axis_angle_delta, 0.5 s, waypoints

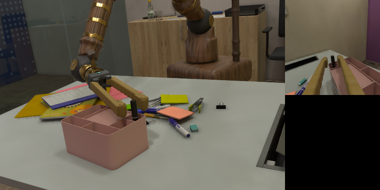R 960 549 127, 14 98 -17, 99 -14 0, 45. Camera 1446 1223 425, -59 -75 -31, -76 64 -10

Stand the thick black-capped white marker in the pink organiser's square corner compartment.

position: -0.3 -3.1 2.4; rotation: -0.76 0.65 -0.01 0.3; gripper: 8.5
